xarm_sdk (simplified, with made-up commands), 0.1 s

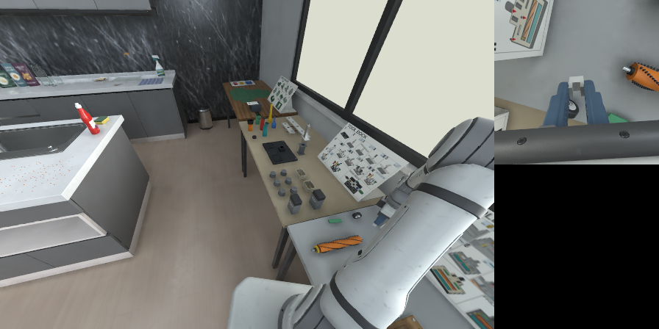R 440 -352 93, 0 0 -100, -72 70 -1, 17. Base. Camera 7 160 735, 74 9 -66, 12 -99 0
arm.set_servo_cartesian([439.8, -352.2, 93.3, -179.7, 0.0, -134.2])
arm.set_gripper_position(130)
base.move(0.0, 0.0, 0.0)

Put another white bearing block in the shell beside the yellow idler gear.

arm.set_servo_cartesian([439.9, -352.2, 115.1, -179.8, 0.0, -134.3])
arm.set_gripper_position(73)
base.move(-0.1, 0.0, 0.0)
